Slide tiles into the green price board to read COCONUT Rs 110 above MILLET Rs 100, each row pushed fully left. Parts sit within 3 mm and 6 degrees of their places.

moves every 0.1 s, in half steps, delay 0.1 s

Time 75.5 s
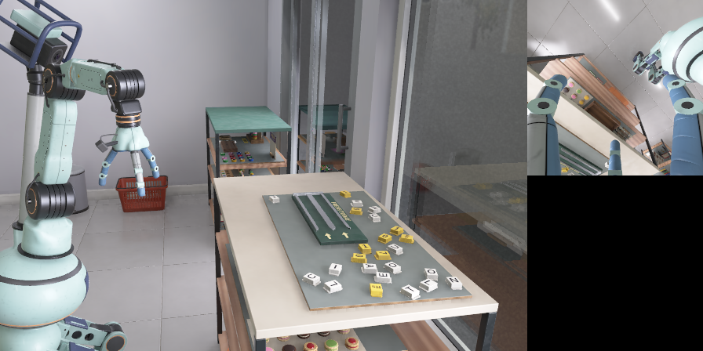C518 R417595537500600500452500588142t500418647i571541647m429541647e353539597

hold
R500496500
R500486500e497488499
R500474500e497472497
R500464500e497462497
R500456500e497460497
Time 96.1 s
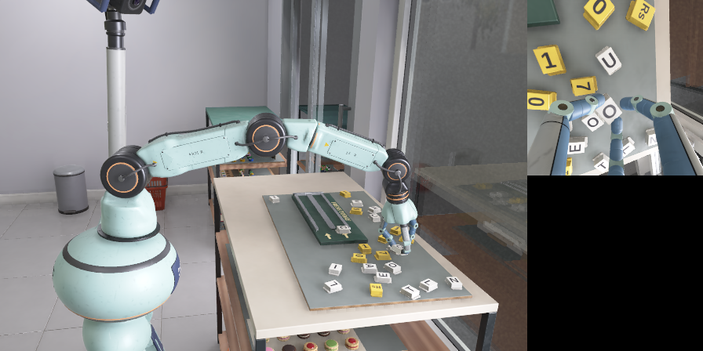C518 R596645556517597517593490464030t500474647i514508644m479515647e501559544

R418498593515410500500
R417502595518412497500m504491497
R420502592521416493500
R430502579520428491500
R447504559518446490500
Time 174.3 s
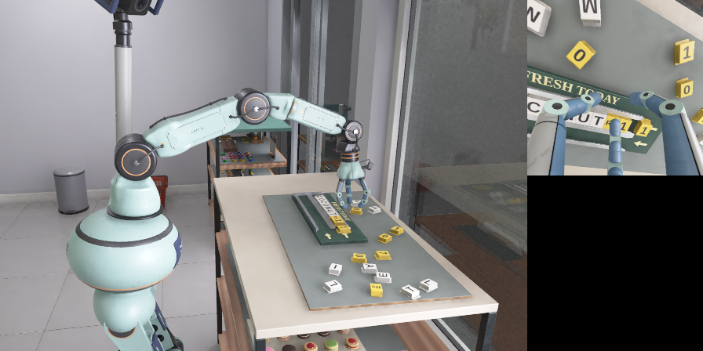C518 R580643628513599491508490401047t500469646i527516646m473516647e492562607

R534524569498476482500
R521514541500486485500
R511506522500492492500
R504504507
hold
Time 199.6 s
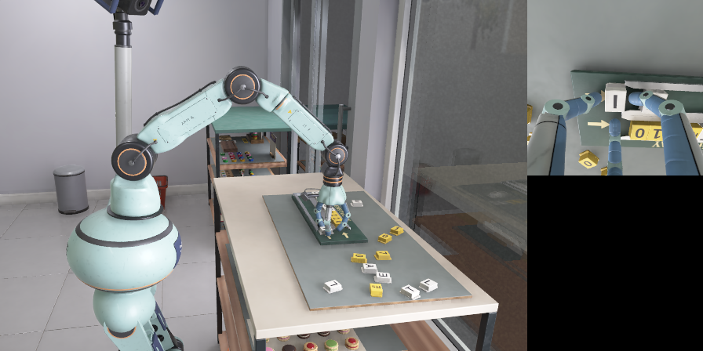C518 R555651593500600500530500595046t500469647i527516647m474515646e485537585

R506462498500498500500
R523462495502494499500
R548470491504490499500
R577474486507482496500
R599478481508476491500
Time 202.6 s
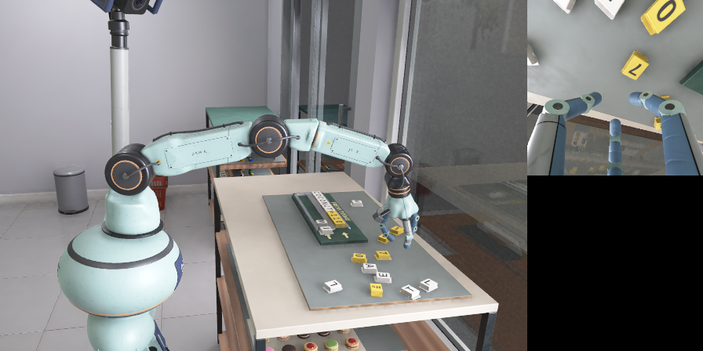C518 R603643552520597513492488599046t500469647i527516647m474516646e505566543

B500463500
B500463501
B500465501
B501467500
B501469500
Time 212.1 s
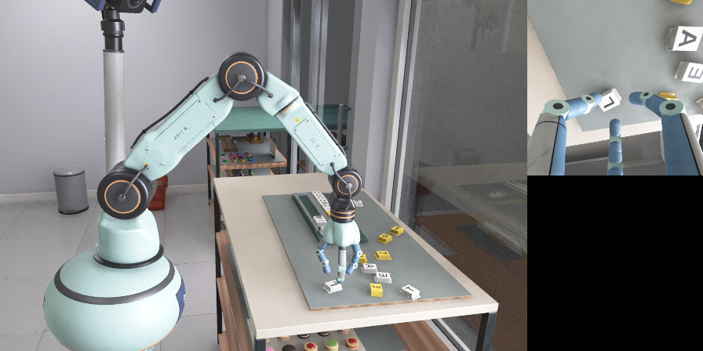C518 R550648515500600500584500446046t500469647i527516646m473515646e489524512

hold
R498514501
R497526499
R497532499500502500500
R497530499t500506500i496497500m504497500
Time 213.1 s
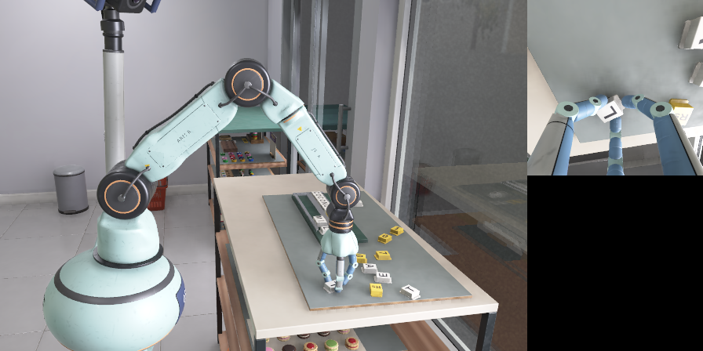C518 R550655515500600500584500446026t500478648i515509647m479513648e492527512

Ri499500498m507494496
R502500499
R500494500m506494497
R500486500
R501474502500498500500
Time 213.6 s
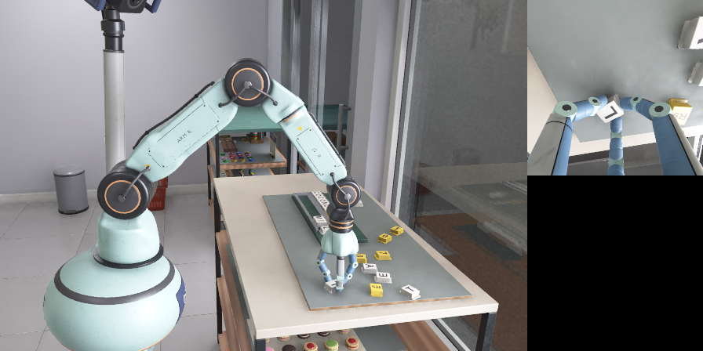C518 R550654515500600500584500446025t500478647i514508645m480513647e491527512

R501466504500494500500
R501474516500478500500
R502486533501458502500
R503490549501436504500
R503492562501420504500t500506498m504493498
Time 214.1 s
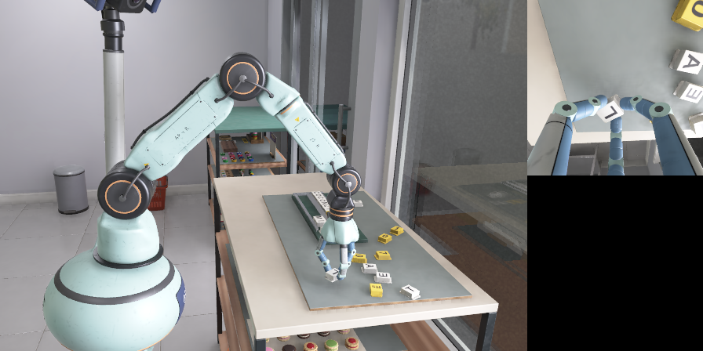C518 R550648524498600500598502482025t500478647i514508645m480513647e489524515

R502496566501414502500
R503496568503414501500
R503496568503414503500
R503496568503412503500
R503496568503412501500
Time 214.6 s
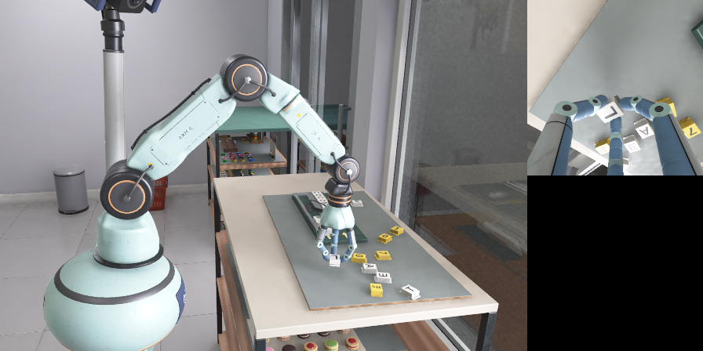C518 R551647541497600499584503554026t500479647i514508645m480513647e489527524

R503496568503412501500
R503498568504410501500
R502500566504412499500
R503500568504412499500
R503500568502414499500
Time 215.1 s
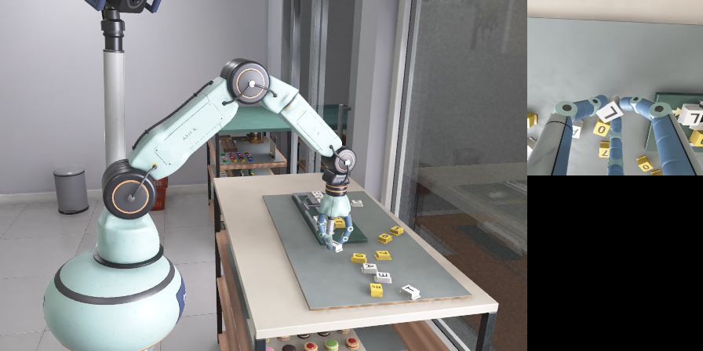C518 R551646561497600499508501600026t500479647i514508645m480513647e489530534

R502500566501414497500
R502500566503416497500
R502502560504424499500
R504502551501434497500
R502500533501456497500
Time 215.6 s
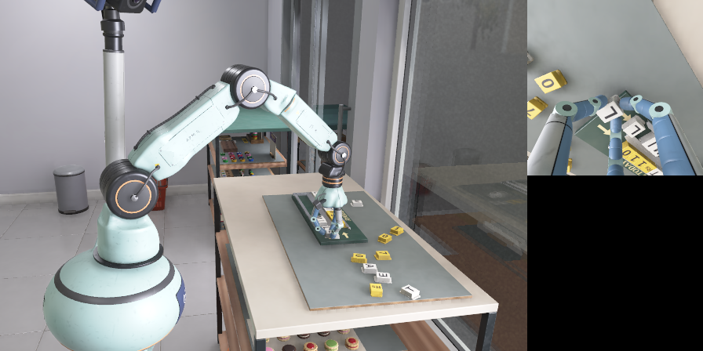C518 R552646576500600499445500584026t500479647i514508645m480513647e489534542

R499500517502478499500
R500500506502492499500
Rt500505498m505492497
hold
hold
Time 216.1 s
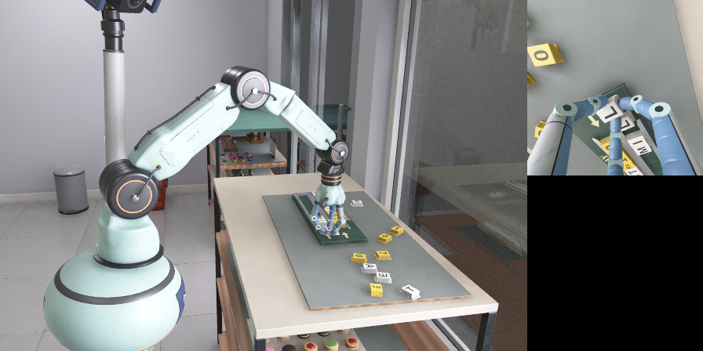C518 R552646579500600500437500577026t500478647i514508645m480513647e489534543

R500506500
R500512500500502500500
R500520500
R501524502500502500500
R498518507
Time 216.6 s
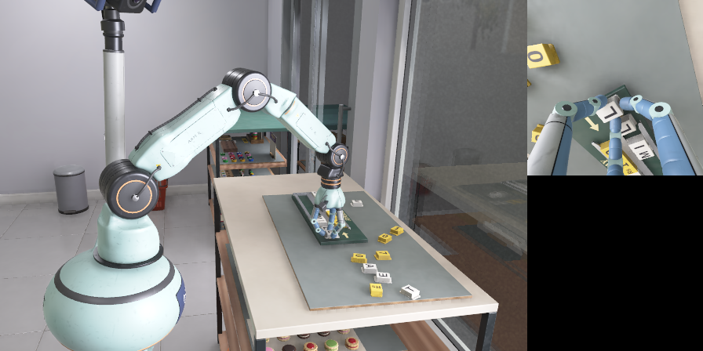C518 R552651579500600500438500578026t500478647i514508645m480513647e490537544

R498510513
R497506524
R494502535
R494502540
R495504537
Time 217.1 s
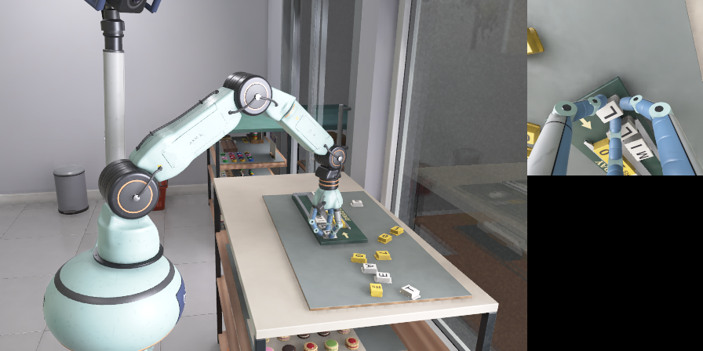C518 R550652586500600500438500578026t500478647i514508645m480513647e490539548

R494504533
R494504529t500504498m503495498
R497504518t500502500m501498500
Rt500499500i501501500m499501500
Rt500497500i503502500m497502500
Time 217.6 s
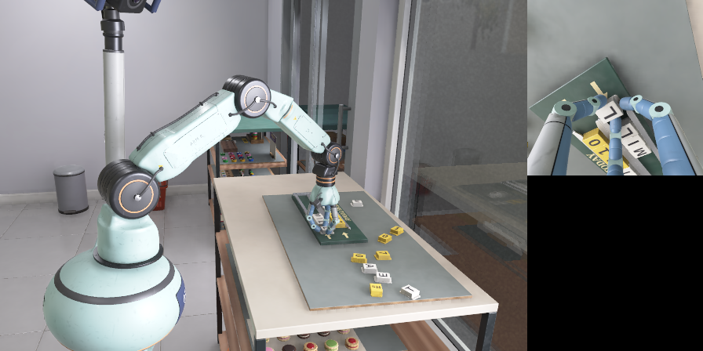C518 R549652592500600500438500578027t500477647i514509645m479513647e490541551

Rt500495500i505503500m495502500
R500502500t500491500i510505501m492504500
Rt500494500i509505502m493503500
Ri507504502m496501500
Ri504502501m499500500
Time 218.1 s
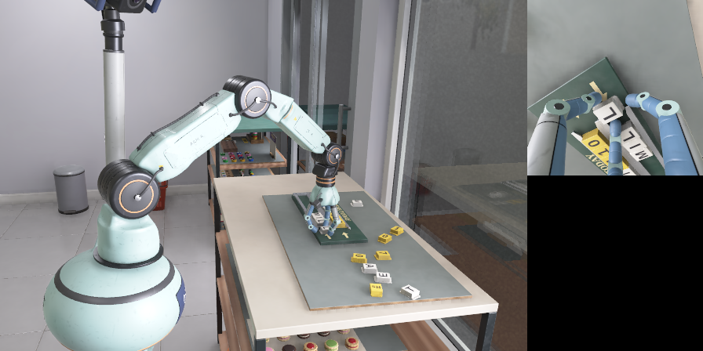C518 R549652592500600500438500578046t500469647i524514646m472517647e490541551

hold
Rm502499500
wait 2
R500492500
R500482500
R501468497
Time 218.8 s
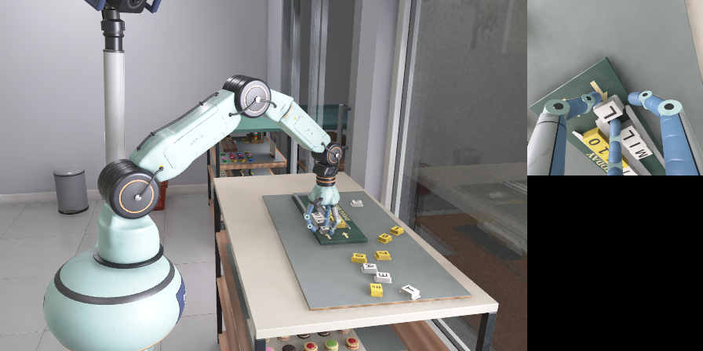C518 R549650592500600500438500578046t500469647i526515647m473516647e489540550

R504462492498502501500
R512468473499504503500
R524480449499506503500
R537484419497510505500
R544486400497512505500
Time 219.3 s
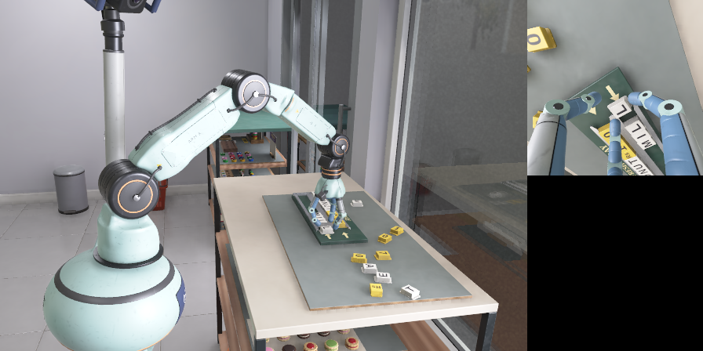C518 R555643581498600499442500581046t500469647i526515647m473516647e490537544

R547492391497514503500
R549496390499514503500
R550502386501514502500
R550510386500514500500
R549516390499514496500
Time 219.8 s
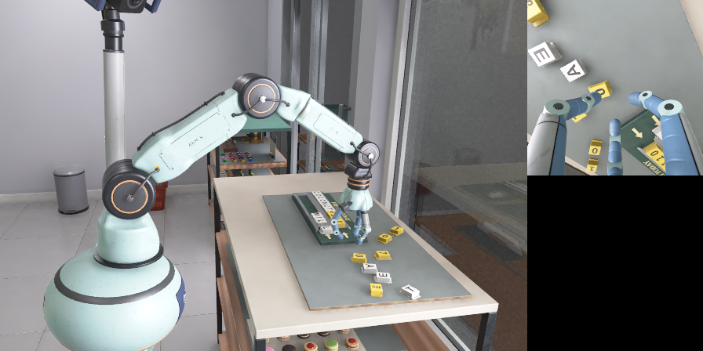C518 R568642550495600499453498588046t500469647i526515647m473516647e498539529

R548520393501514496500
R542522401501512496500
R534520422500508494500
R522514449498504494500
R511506476499502496500
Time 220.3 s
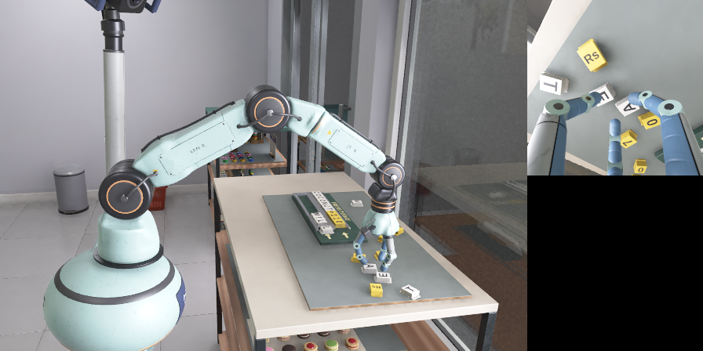C518 R579648527499600500462500592046t500469647i526515647m473516647e503544518

R504502492
hold
R500500500
hold
R500502500
R500514500500502500500
R498526501
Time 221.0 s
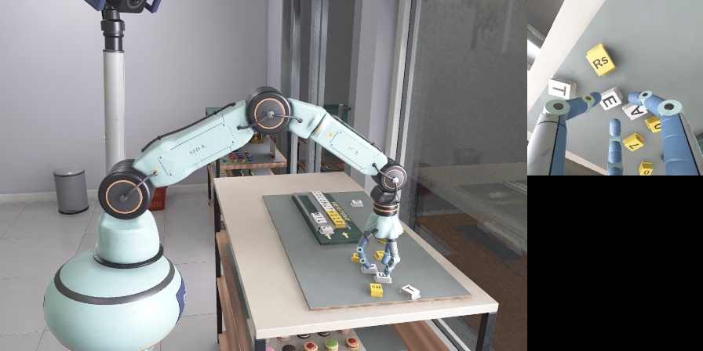C518 R580648526500600500462500593046t500469647i526515647m473516647e504545517

R499532503500502500500
R501530502500502500500t500507500i495497500m505497500
R500520500t500513500i490494500m510494500
R500510500t500513500i489494500m511494500
Rt500513500i489494500m511494500
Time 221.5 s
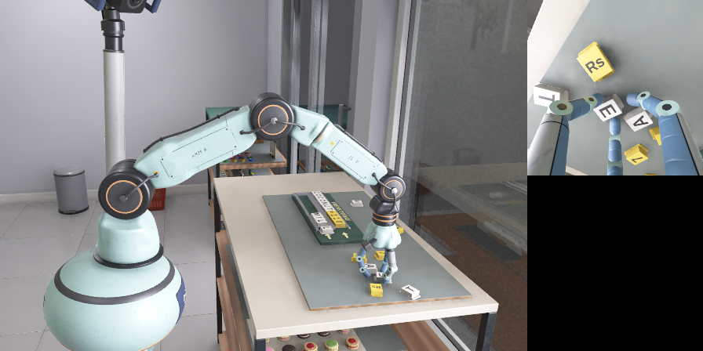C518 R579655526500600500464500593032t500477647i520512647m479513647e505548517

Rt500504498i498499499m503497498
Rt500506496i498499497m506494496
hold
Rt500505497
R500494500m505494497
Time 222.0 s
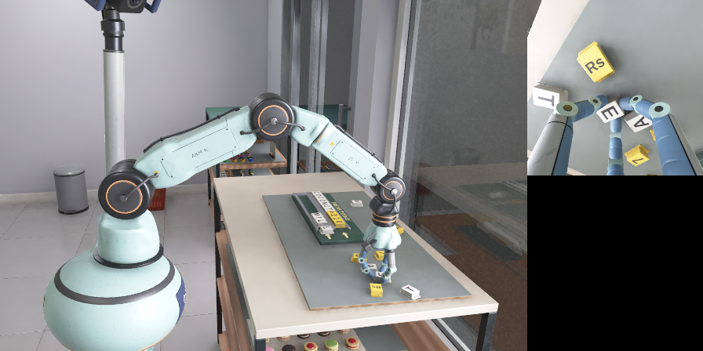C518 R579655526500600500464500593025t500479647i514508644m480513647e505548517

R500486500
R500474500500502500500
R497468503500508500500
R494474514499522503500
R490484528499540503500
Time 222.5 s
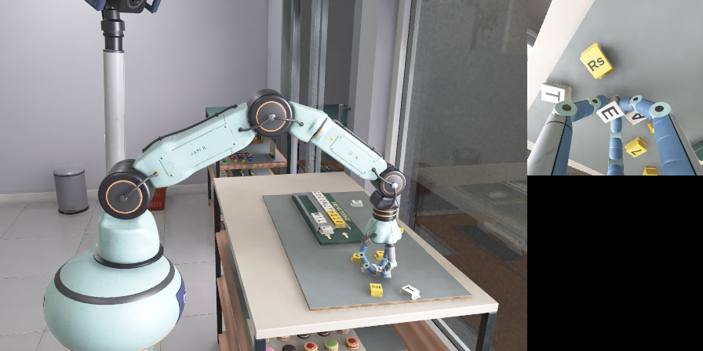C518 R579649527500600500468500595025t500478647i514508644m480513647e503544518

R484492543499562503500
R479492553499578503500
R478494557499586503500
R479494559498588501500
R476494558498590501500
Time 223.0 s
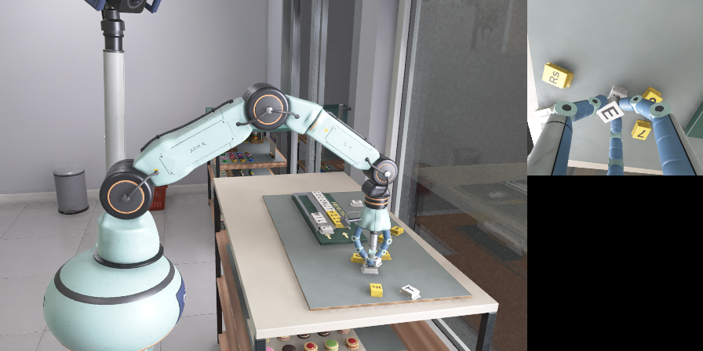C518 R574647540498600499533501594025t500478647i513508644m480513647e501542525

R476496558498590501500m504493497
R476498558498588501500
R477496560497588499500
R479496559497588499500
R478498557497588499500
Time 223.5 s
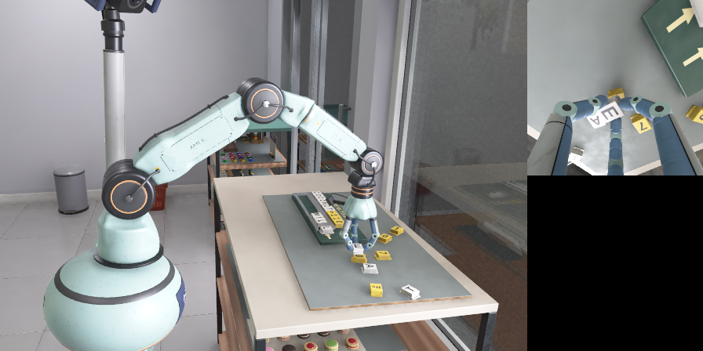C518 R567646556498600499592503539025t500478647i514508644m480513647e497540533

R476500558497588499500
R476500558499588498500
R476500558501590497500
R478502555501586497500
R481502552499578498500
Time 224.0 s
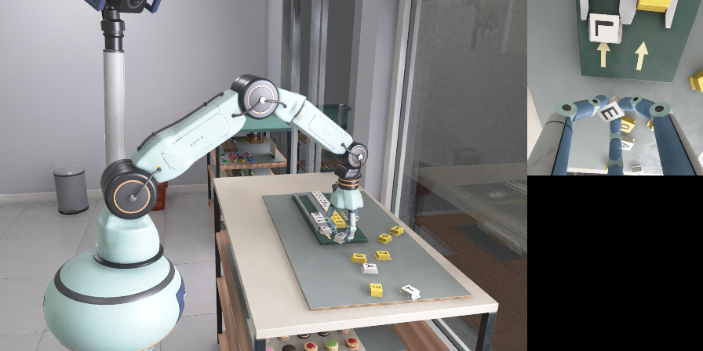C518 R561646572499600500590501457025t500478647i513508644m480513647e494539541

R482502543499566498500
R488500529501544497500
R494500514501522497500
R497500505500508500500
hold
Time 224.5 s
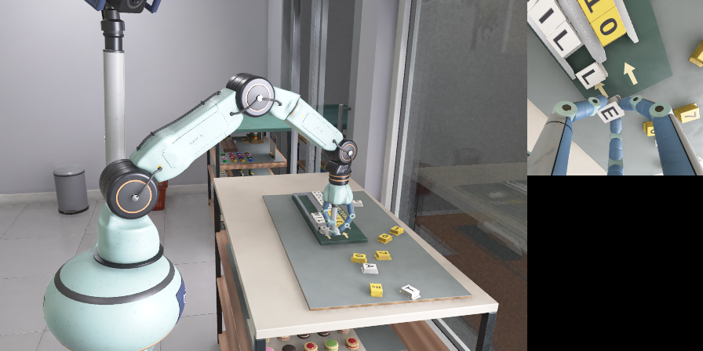C518 R557646580500600500564500423025t500478647i514508644m480513647e492539544

hold
R499506498
R497512499
R496518499500498500500
R494522502
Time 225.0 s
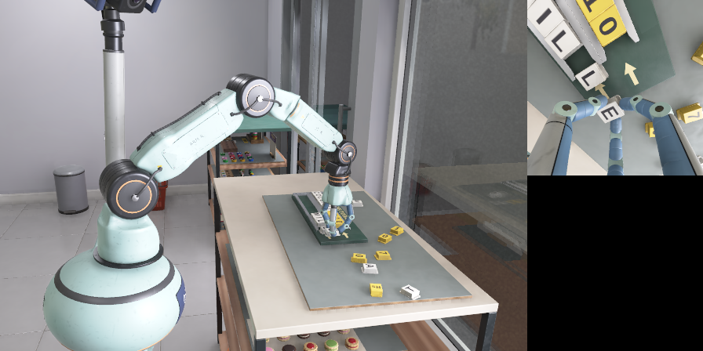C518 R557648580500600500564500423025t500478647i514508644m480513647e492540544

R496518508
R498510513
R497504524
R494504533
R494502540
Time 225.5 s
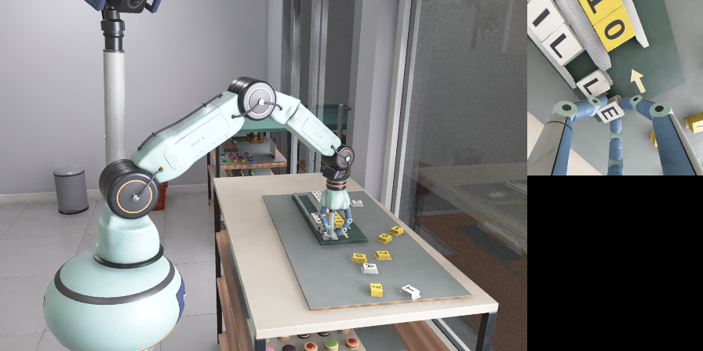C518 R556651584500600500564500423025t500478647i514508644m480513647e493543547

R496500539
R496502533
R496502526t500504499m503494498
R498500515t500501500m501498500
Rt500499500i501501500m499500500
